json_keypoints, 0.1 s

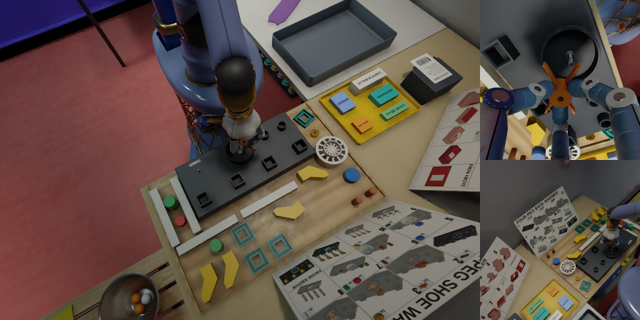R 390 -40 143, 2 1 -100, -54 84 0, 17, tips 0 -15 146, 15 9 146, -15 9 146. Base. Camera 670 -166 726, -37 14 -92, 48 87 -6
{"arm": {"points": [388.3, -41.6, 263.4, 400.2, -55.9, 143.4, 380.1, -24.6, 143.5], "thumb": [0.0, -15.4, 145.9], "index": [14.8, 8.8, 145.6], "middle": [-14.7, 8.9, 145.7]}, "base": [0.0, 0.0, 0.000]}

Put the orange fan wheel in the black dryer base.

{"arm": {"points": [370.9, -51.0, 249.8, 377.7, -59.7, 129.8, 365.4, -40.8, 129.8], "thumb": [0.0, 0.0, 138.2], "index": [-2.8, -2.6, 134.7], "middle": [3.5, -2.7, 134.8]}, "base": [0.2, 0.1, 0.000]}
